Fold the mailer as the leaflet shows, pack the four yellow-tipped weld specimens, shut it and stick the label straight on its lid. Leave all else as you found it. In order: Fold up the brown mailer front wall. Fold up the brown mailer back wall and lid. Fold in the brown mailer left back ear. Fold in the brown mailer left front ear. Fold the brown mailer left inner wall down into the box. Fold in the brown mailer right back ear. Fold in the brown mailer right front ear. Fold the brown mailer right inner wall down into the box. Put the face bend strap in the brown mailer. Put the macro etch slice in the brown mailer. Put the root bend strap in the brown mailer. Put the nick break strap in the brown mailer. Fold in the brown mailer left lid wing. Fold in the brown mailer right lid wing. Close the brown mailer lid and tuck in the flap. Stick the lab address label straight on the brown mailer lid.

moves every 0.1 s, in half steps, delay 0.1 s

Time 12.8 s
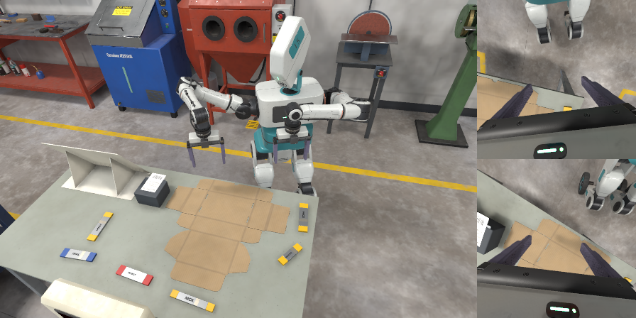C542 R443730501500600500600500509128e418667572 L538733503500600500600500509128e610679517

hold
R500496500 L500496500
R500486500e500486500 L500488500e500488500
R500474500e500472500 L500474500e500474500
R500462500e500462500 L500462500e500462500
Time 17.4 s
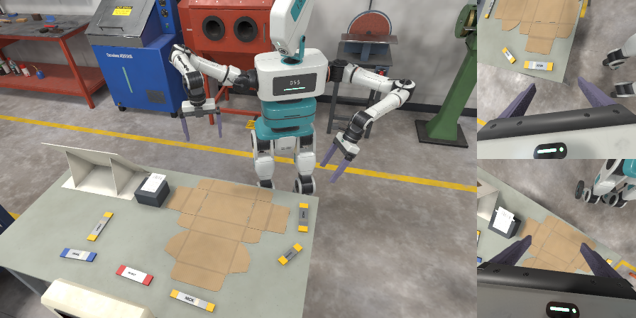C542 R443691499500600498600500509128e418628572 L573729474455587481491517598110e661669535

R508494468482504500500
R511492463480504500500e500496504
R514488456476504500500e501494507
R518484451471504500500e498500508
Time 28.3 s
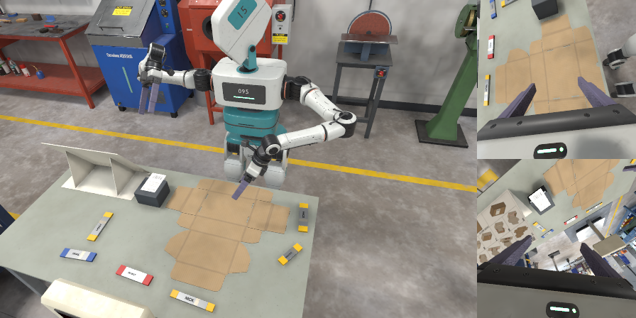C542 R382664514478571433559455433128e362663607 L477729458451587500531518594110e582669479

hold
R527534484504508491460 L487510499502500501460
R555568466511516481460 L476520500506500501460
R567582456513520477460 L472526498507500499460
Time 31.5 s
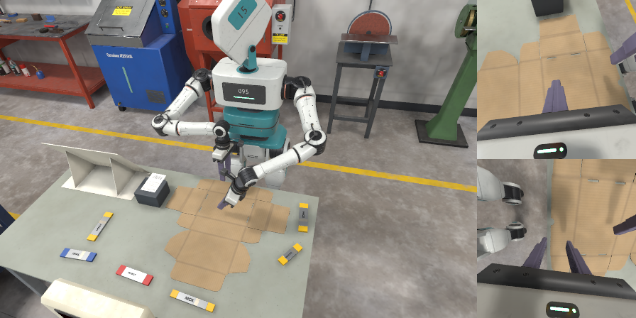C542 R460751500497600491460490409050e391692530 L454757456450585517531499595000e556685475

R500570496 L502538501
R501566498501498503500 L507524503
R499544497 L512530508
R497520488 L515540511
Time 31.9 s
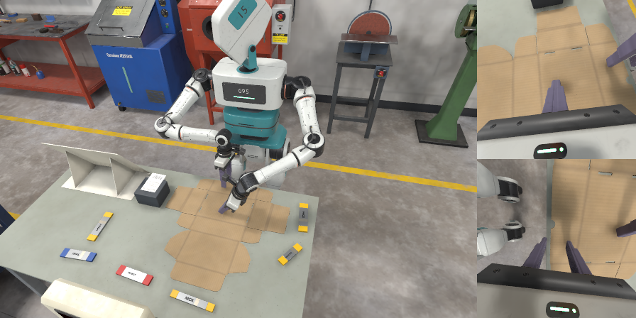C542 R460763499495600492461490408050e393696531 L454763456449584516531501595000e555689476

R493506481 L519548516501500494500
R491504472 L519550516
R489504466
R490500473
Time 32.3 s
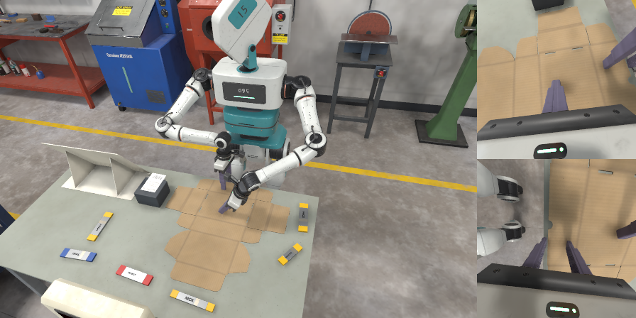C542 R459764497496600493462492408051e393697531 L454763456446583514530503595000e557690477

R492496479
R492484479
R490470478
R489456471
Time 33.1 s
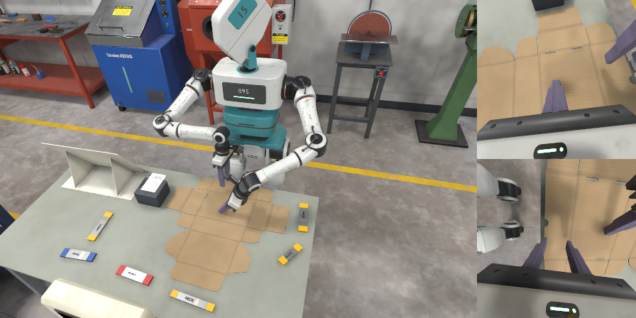C542 R459757496496599490463489408050e392693530 L454763456446583514530503595000e557690477

R504540502488488503500
R497526483492492503500
R494506475496496500500
R492480474488496492500
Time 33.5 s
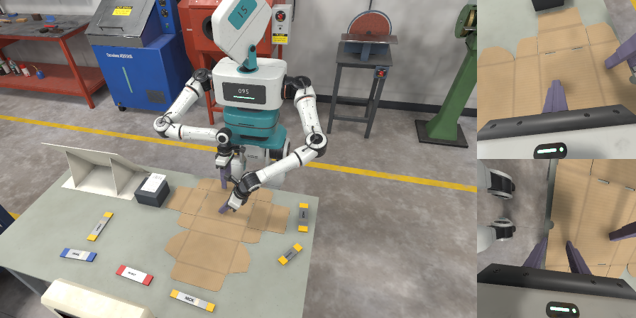C542 R460763497495598481470481407050e392696532 L454763456446583514530503595000e557690477

R491458472480496482500
R486448458479496475500
R483452448483494470500
R479460437488492468500
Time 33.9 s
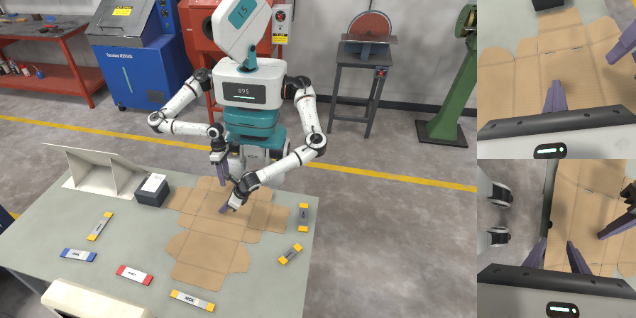C542 R459755494511596473470477407052e383694539 L454763456446583514530504595000e557690477

R478474434496494467500
R478484434501496470500
R478492434503496475500
R472502432502498486500
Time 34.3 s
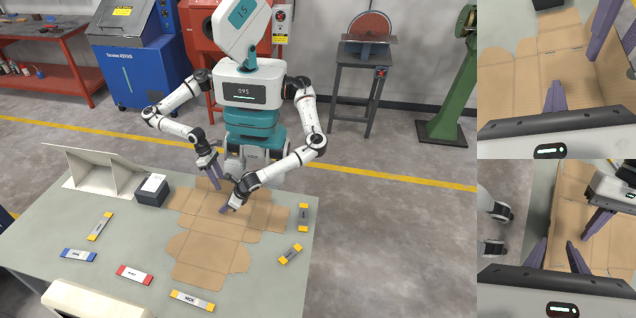C542 R455750482534590473470483406050e375691548 L455763456446583514530504595000e557690477

R465512433
R464532435
R467546443497502501500
R479536464
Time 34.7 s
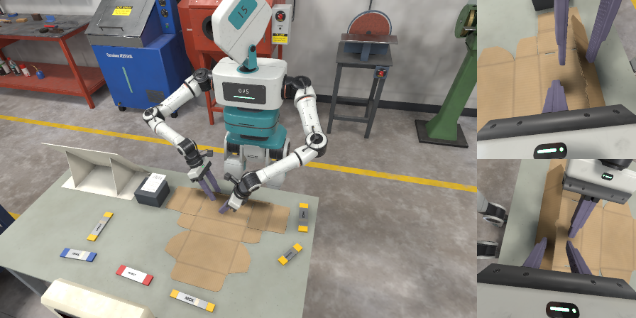C542 R449754470539589474470486406051e377692547 L455763456446583514530504595000e557690477

hold
hold
hold
hold
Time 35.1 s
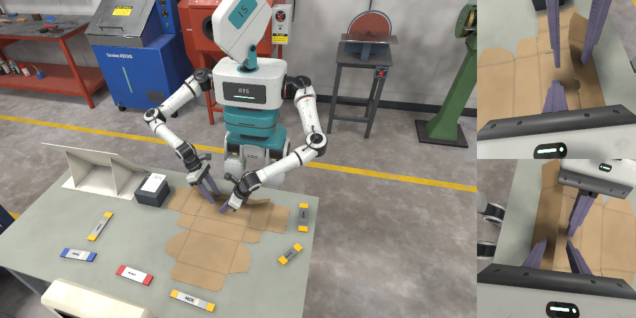C542 R449755469540588476470487405051e378693546 L455763456446583513530504595000e557690477

R486510482
R486472482
R484430482 L517548517
R479412479496504503500 L514536513
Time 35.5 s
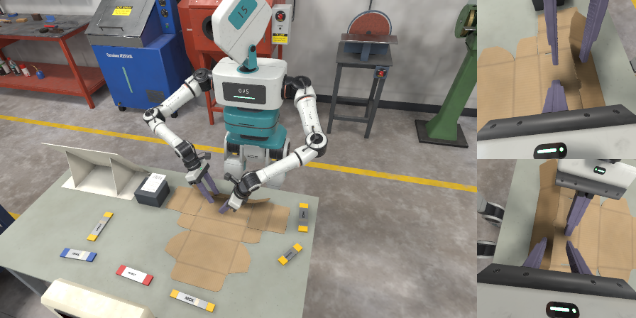C542 R447751468538589475469486406050e377692545 L455763456446583514530504595000e557690477

R469420477502510501500 L509520509
R465450477517530497500 L503504504
R465480481530554497500 L497490501503502493540
R459498479535566496500 L500480504502500496540
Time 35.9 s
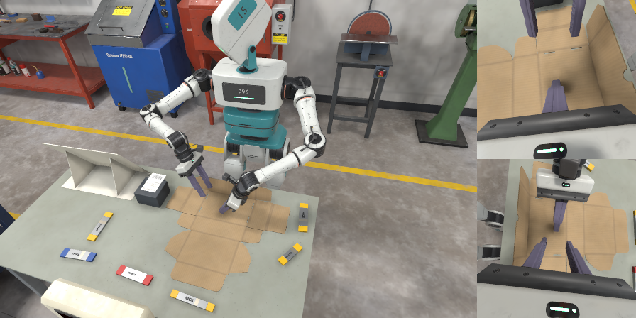C542 R441737463535590476454494411050e376685543 L455763456450585516531500595000e556689476

R450504474534568498500 L507476510501500498540
R445506472532568502500 L514484518500500496540
R444506469530570503500 L516492523498500495540
R441508470527572504500 L518494524498500495540
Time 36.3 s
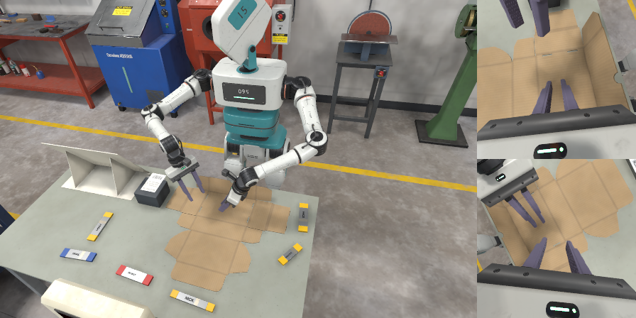C542 R430737458525595484416513447050e380681537 L456758459452586516531500595034e557686476

R443508471526572506500 L518494524498500495540e512482497
R448508474525570507500 L518496524498500495523e514482498
R454508476521570508500 L517500521500500496500
R457516478516562508500 L511524514
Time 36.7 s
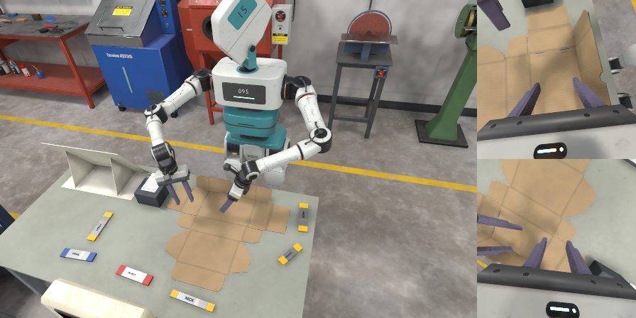C542 R418739452515599493401515500050e387678530 L460757464455588514531500595085e561682475

R459528479512548508500 L504546506
R470552484506528505500 L499548502
R485570491 L501534498
R494558495 L503532499
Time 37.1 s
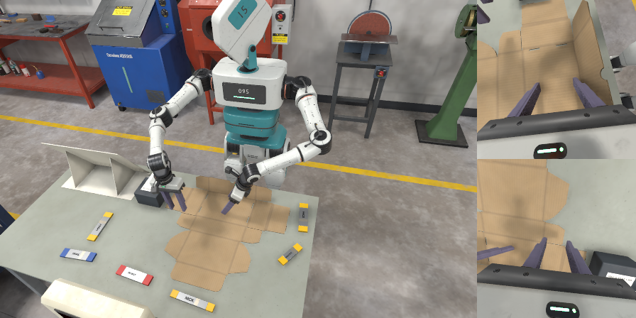C542 R411747448510599497406510531050e393678525 L461763465455588515531500595085e561685476

R496534494 L503534499
R498514495
hold
hold
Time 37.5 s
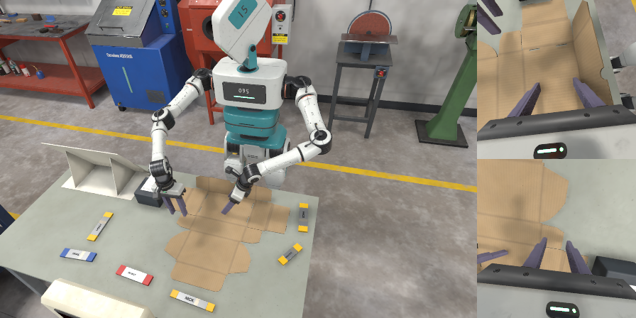C542 R410753448510599496405510531050e395682524 L461763465454588515531500595085e561686476

R499502497502500501500
hold
hold
R497504496
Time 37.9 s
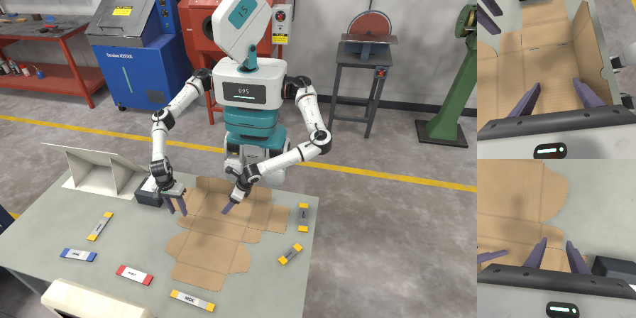C542 R410753448509600497405510531050e395682524 L461763465454588515531500595085e561686476

hold
R499520497501494498500
R501550498505484498500
R501564498505484498500
R502554496503490499500
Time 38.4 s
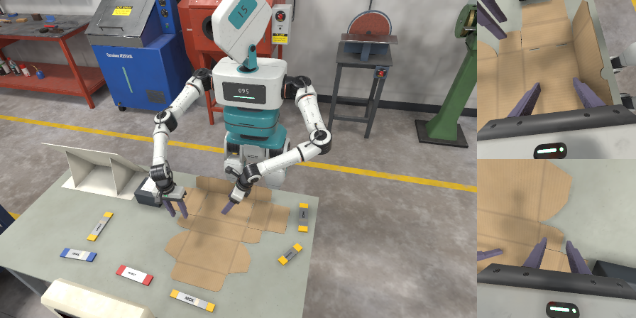C542 R410759448510599500403510524050e398683523 L461763465454588515531500595085e561686476

R504534497
R511516494
R520508490
R527506489
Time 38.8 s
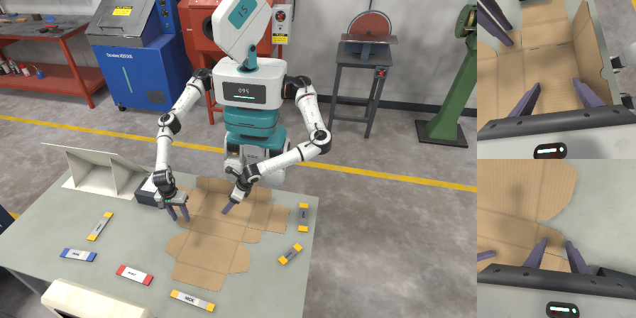C542 R411764448509600500403509522050e402686522 L461763465454588515531500595085e561686476

R523504489
R519500491
R519492493
R519482493
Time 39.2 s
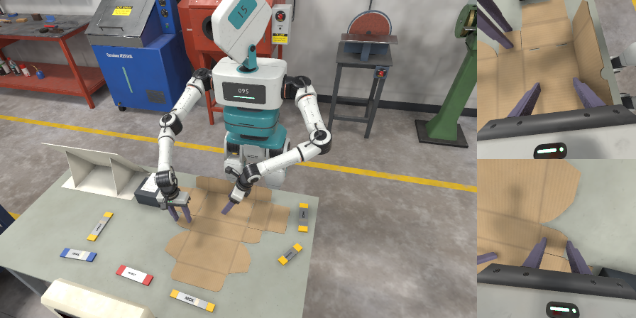C542 R413764447508600501403508523051e404686520 L461763465455588515530500595085e561686476

R521470492
R527458490 L502534501
R516470494497500492500
R488500501494504489500
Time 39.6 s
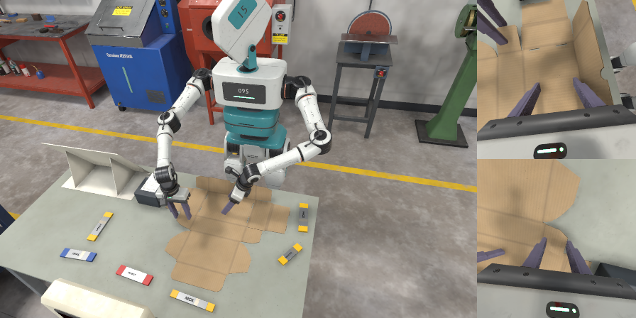C542 R414757447508600500403508523051e402683520 L461763465455588515530500595085e561686476

R473530505493510486500
R480540500493514486500
R503534495497510488500
R518518491
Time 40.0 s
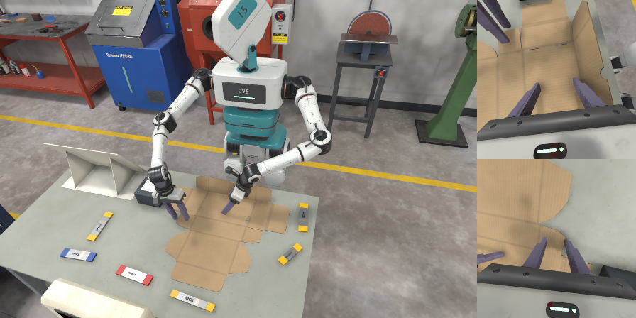C542 R411762447517598494406518529050e396686525 L461763465454588515530500595085e562686476

R523494489495502496500
R523468489486504491500
R533454487481502493500
R545456484482502500500
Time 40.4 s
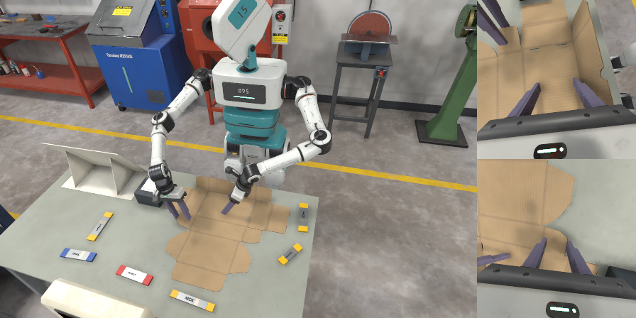C542 R414758446520597488408523531051e393687527 L461763465455588515530500595085e561686476

R550470483488502512500
R542486486492504523500
R537496487497502530500
R538504485501500531500
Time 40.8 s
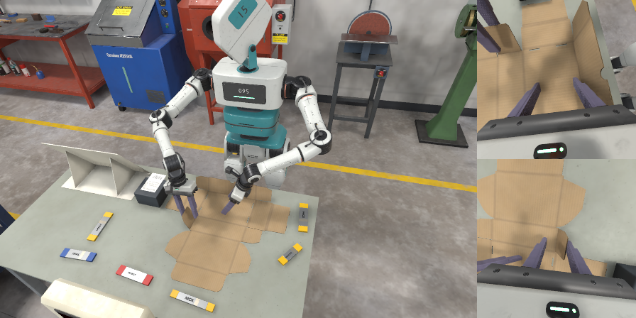C542 R423752444508598479406514530050e391684528 L461763465454588515530500595085e561686476

R526506486502500523460
R503504493501502512460
R485504500499502502460
R482504500
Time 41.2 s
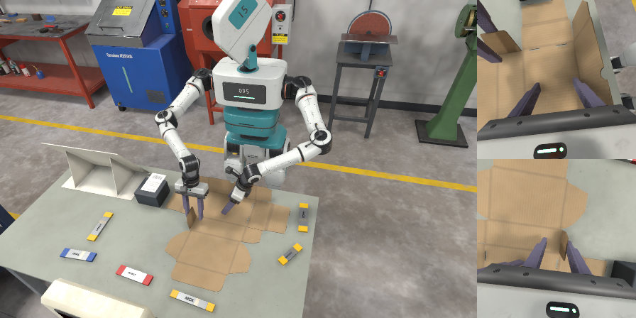C542 R427752442493598480405500531044e399682522 L461763465454588515530500595085e561686476

R482504500501498498467
R483504499
R493504497
hold
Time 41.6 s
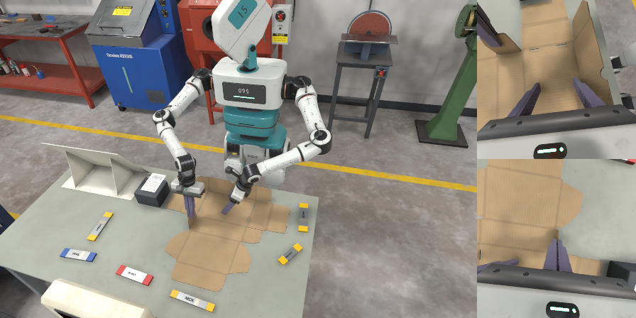C542 R424752443494598480405500530002e396682524 L461763465454588515530500595085e561686476

hold
hold
R503492521499502502507
R510484544497502501500
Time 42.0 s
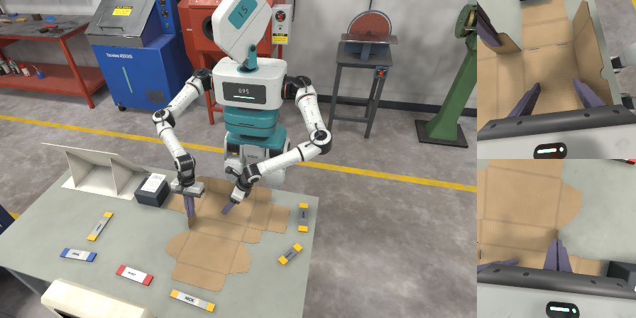C542 R424752443494598479405501530001e395682524 L461763465454588515530500595085e561686476

R520484562500500500500
R525492569505498498500e469492523
R526510567504496500507e470498526
R524526566503496499500
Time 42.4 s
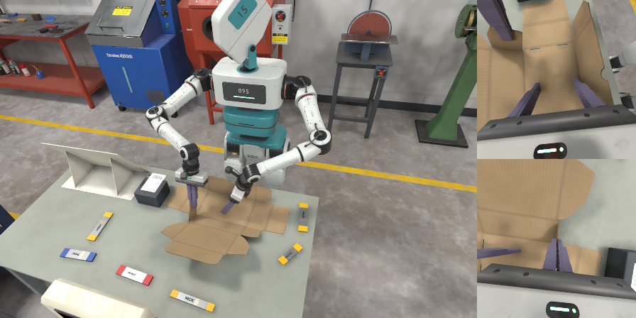C542 R426749455492596474405500532003e387681531 L461763466454588515532500595085e561686476

R522544561503498499500
R520554551503496499500
R513560533
R508558515
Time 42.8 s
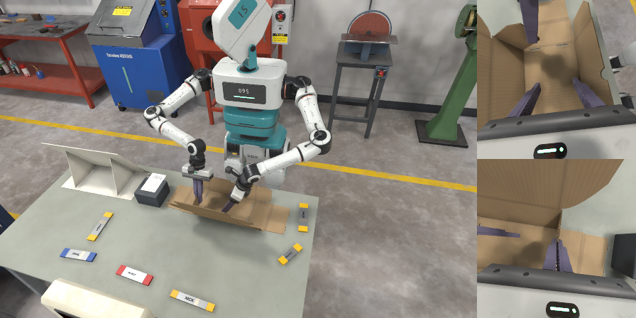C542 R430756466491595471405500531003e382684536 L461763466454588515532500595085e561686476

R505550504
R504544502 L504526497500498496497
R503536499 L504490497
R504532502 L504446495
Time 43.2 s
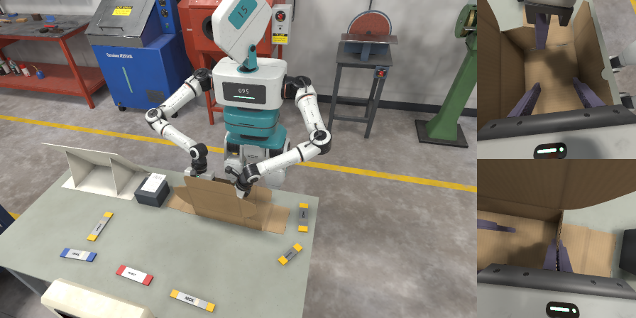C542 R431763468491596472405500531003e383688537 L461763466455588515531500595084e561686476

R503524504 L501404494498498499497
L506394492496498498500
L511398490495500497496
L515400487493500497500e512438497
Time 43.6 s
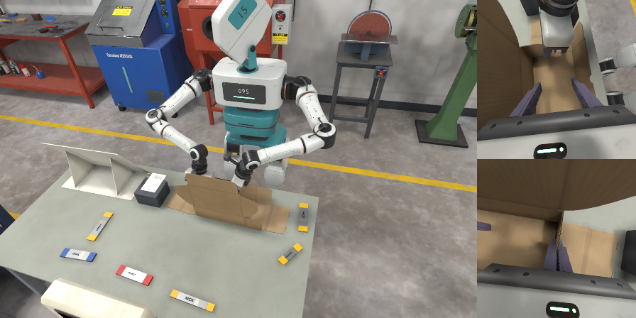C542 R431763467491596472405500530002e383688537 L462743465456589513530501595074e564677474

L518400486492500494500e510436498
L518400486492500494500e508442502
L516402485494500495500e507448503
L514402480494500495500e502446505
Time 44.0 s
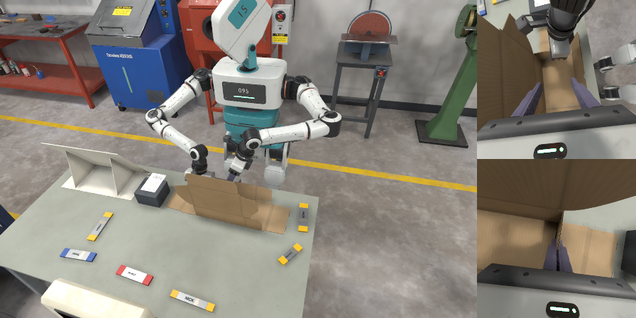C542 R431763467491596472405500530002e383688537 L466721462459591506530507595075e567664474

L506402472492500494500
L496408465493500492500
L481416451493498490500
L471426440493498488500
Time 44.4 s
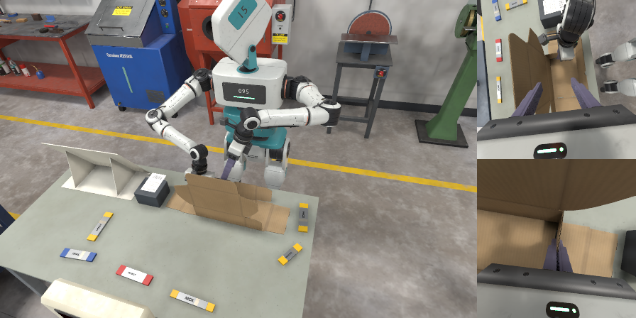C542 R431763467491596472405500530002e383688537 L467700456464593501530511595075e564652475

L464432430493498488500
L464440430493498488500
L470464446493498490500
L479488464
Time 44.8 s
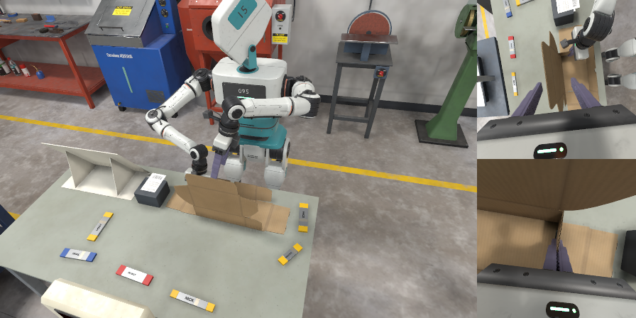C542 R431763467491596472405500530002e383688537 L460685443472596496530512595075e545643477

L490500478
L495502487
L497502492498500499500
hold
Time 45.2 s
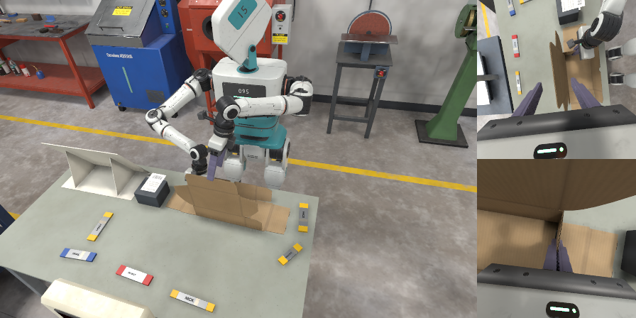C542 R431763467491596472405500530002e383688537 L458684439473596495530513595075e537641479

hold
hold
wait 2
L498506495
hold
